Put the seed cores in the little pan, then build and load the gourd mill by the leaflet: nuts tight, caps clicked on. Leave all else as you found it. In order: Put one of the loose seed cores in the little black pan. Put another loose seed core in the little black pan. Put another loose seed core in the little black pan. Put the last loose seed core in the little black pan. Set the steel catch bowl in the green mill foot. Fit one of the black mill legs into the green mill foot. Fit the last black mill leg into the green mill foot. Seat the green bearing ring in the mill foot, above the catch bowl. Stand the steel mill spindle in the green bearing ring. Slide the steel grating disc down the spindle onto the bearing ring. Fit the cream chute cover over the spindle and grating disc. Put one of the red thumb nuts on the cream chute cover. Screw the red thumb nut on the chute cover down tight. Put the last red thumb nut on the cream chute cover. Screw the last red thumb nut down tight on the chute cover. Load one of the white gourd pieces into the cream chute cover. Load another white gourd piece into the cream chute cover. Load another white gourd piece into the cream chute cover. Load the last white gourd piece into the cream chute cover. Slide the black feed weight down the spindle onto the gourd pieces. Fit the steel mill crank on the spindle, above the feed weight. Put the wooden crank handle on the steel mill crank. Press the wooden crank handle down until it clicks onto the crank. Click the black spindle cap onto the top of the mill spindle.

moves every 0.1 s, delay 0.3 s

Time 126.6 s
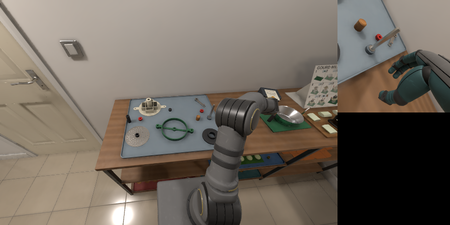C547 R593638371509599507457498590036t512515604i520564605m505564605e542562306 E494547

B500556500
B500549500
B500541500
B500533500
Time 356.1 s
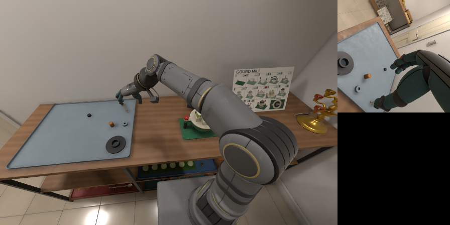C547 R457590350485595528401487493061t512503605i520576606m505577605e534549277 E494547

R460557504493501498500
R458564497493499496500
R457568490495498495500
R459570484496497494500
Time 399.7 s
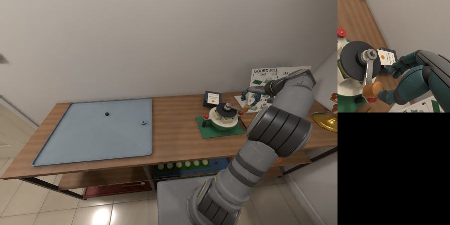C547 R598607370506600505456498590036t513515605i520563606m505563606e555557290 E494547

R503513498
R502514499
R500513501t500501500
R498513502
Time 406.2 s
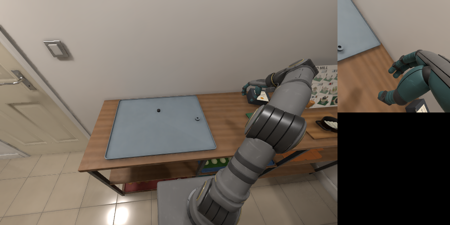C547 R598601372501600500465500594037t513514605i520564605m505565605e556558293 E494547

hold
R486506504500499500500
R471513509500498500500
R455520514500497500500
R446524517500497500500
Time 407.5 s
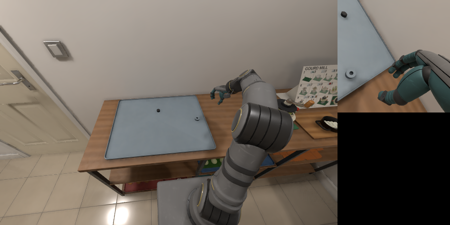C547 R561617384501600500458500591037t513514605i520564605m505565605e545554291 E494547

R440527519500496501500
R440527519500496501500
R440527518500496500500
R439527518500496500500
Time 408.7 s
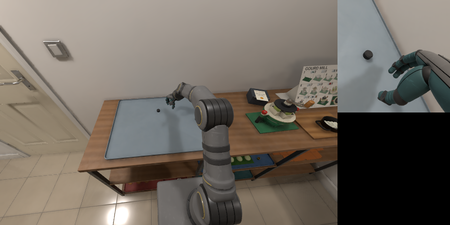C547 R499646403501600500445501584037t513514605i520564605m505565605e529566311 E494547

R472513509
hold
R497501502
hold
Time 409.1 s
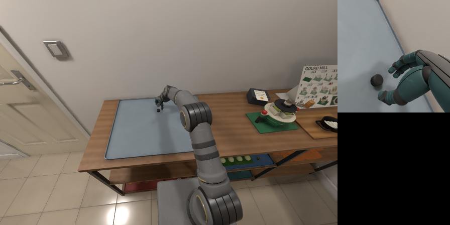C547 R481654408500600499442501581037t513514605i520564605m505565605e520577318 E494547

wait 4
R502499499
hold
hold
hold
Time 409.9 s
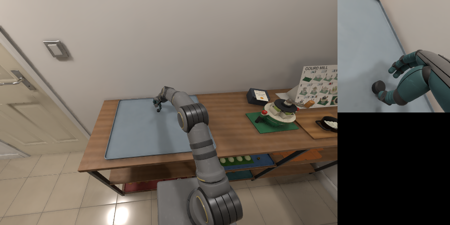C547 R479655409500600500442500581037t513514605i520564605m505565605e518580319 E494547

R500506500
R500513500
R501518500
R501518500t500503500i500498500m500497500
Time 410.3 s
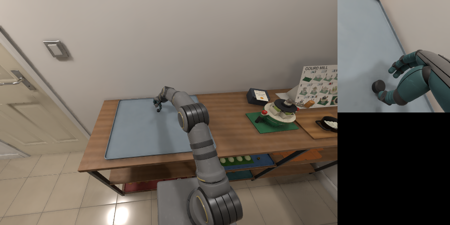C547 R479655408500600500442500581037t513514605i520564605m505565605e518580319 E494547

R501513500t500505500i500496500m500495500
R500508500t500505500
Rt500505500i500496500m500495500
Rt500504500i500497500m500495500
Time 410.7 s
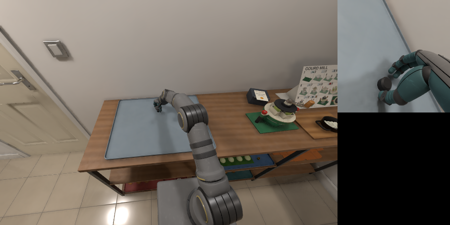C547 R479661408500600500442500581035t513515605i520563605m505563605e518582320 E494547

R501499500t500504500i500496500m500495500
Rt500504500m500495500
R501498500t500505500i500497501m500495500
Ri500497501m500495500
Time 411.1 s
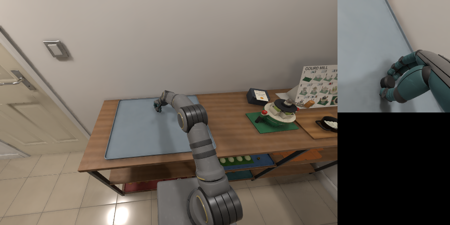C547 R479662409500600500442500581025t513521605i520559605m505557605e518583321 E494547

Rt500499500i500496500m500501500
Rt500502499i500498499m500498499
Rt500508498i500497499m500496498
Rt501514497i500496499m500494498
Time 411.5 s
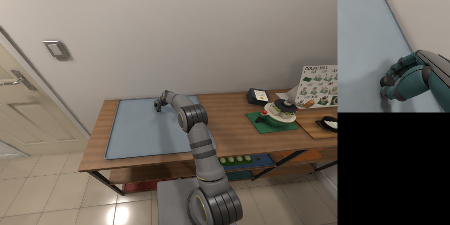C547 R479662408500600500442500581019t513523605i520556606m505554606e518583321 E494547

R501493500
R501486500t501511497i499495499
R501480500
R500480500
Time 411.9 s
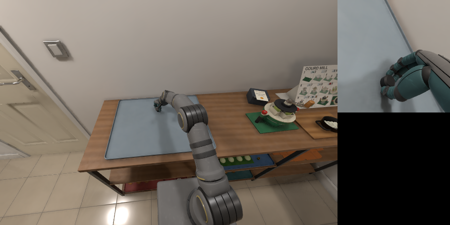C547 R479662408500600500442500581017t513524605i520555605m505553605e518583321 E494547

R500486500
hold
R501498500
hold
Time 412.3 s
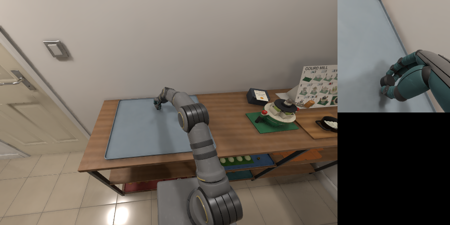C547 R479656409500600500442500581017t513524605i520555606m506554606e518580320 E494547

hold
R501492500
R500486500
R500486500
hold
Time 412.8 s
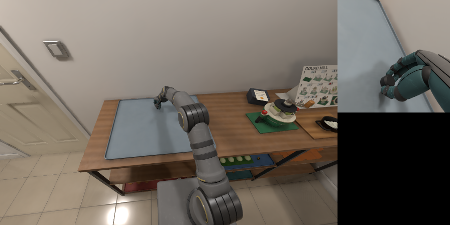C547 R479655409500600500442500581017t513524604i520555606m506554606e518580319 E494547

hold
hold
hold
B500494500
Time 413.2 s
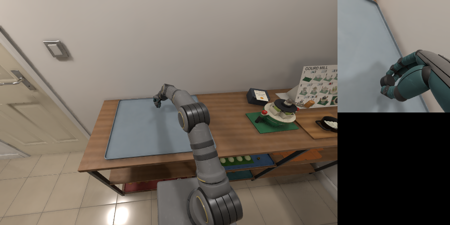C547 R479651409500600500442500581017t513524604i520555606m506554606e518578318 E494547

B500484500
R503499500 B500471500
B500460500
B500450500
B500443500
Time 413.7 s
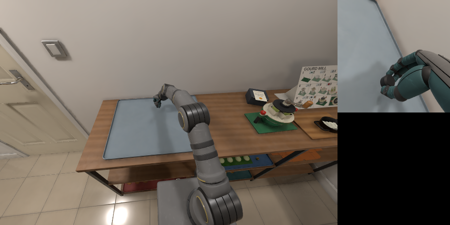C547 R480651409501600500442500581017t513524604i520555606m506554606e518578318 E494547

B500437500
B499433499
B499432499
B500433500
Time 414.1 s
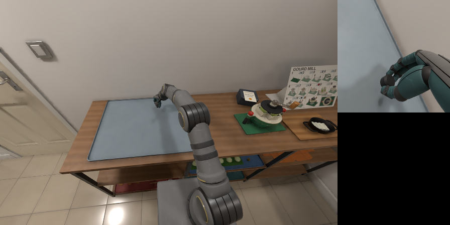C547 R479651409500600500442500581017t513524604i520555606m506554606e516578318 E494547

B500436500
B500441500
B500449500
B500459500
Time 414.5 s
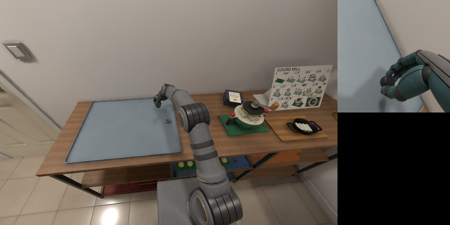C547 R479651409500600500442500581017t513524604i520555606m506554606e515578318 E494547

B500470500
B500482500
hold
hold
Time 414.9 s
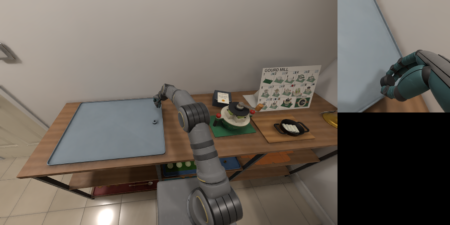C547 R479651408500600500442500581017t513524604i520555606m506554606e516578318 E494547

hold
hold
hold
hold
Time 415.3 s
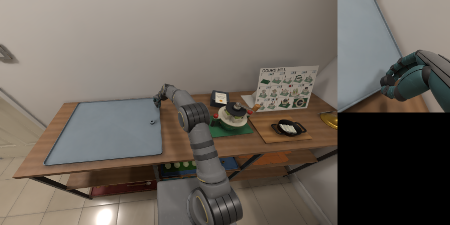C547 R479651409500600500442500581017t513524604i520555606m506554606e519578318 E494547

R510488497500502500500
R519476495500504500500
R531463492500506501500
R536456490500507501500
R540451489500507501500
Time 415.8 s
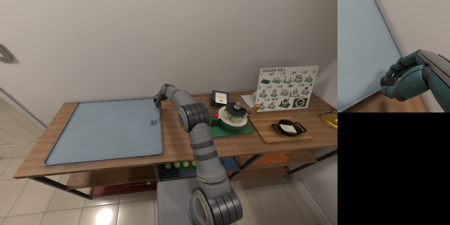C547 R480650408500600500442500581017t513524604i520555606m506554606e519578318 E494547

R541450489499507500500t502511497i499493498m499493497
R542450489499508500500t502512497m499492497
R542450489499508500500t502514496i499492498
R543452488500508500500t501514496
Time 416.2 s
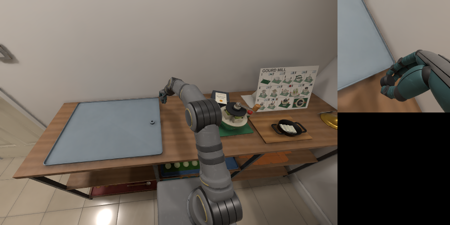C547 R491637405499600501449499586017t513524604i520555606m506554606e524568311 E494547

R546455488500509500500
R551463486500510501500t500514496
R556472485499511501500t500512497i499494498m500494498
R559483484499511501500t500511497m501495498
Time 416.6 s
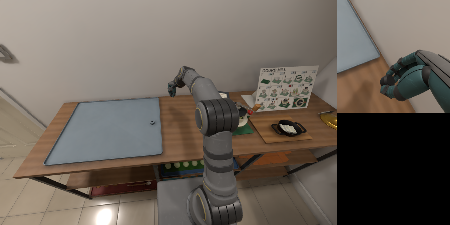C547 R505619402499600501457499590017t514524605i520555606m505552605e528560302 E494547

R561492484499512501500t500510497i499495498
R563498483500512500500
R564500483500512500500
R564500483500512500500
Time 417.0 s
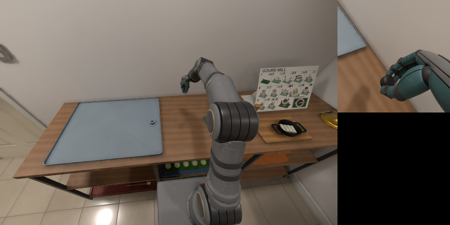C547 R524609397498600501468499595017t514524605i520555605m505552605e533555295 E494547

R563500483500512501500
R563500483500512501500
R563500483500512501500
R563500483500512500500
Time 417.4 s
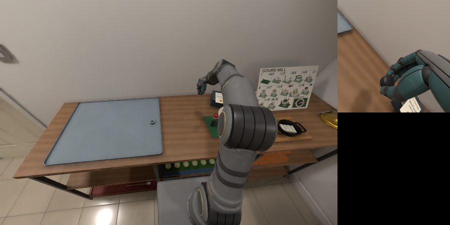C547 R545608391497600501482498598017t514523605i520555605m506552605e537553289 E494547

R563500483500512500500
R563502483500512500500
R562504484500512501500
R555507485500511501500t499512497
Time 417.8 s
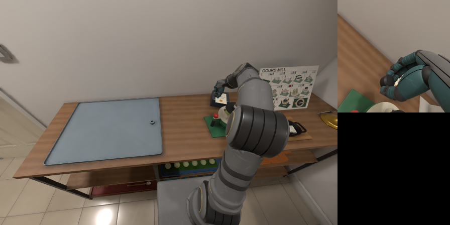C547 R567608385496600502497498600017t514523605i520555605m506552605e540552287 E494547

R545509488500509500500t500513497i499494499
R528507492500506500500t500514496m499494497
Rt501515496i499493498m499493497
hold
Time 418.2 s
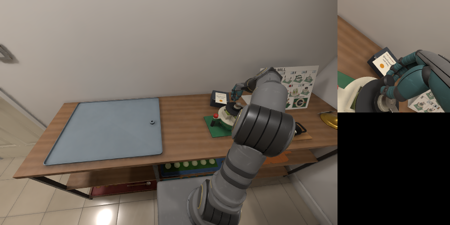C547 R588609379496600503511498599017t514524605i520555605m506552605e545553289 E494547

hold
Rt500512497i499494499m500494498
Rt500510497i499495499m500495498
hold
